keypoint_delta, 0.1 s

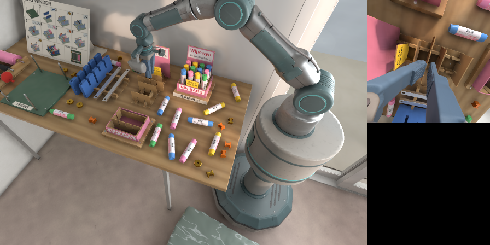R -153 727 823, 0 100 0, -34 0 -94, 8. Base. Camera 827, 2 80 59, 100 -2 0

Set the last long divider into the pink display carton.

R501514500501499504498499496
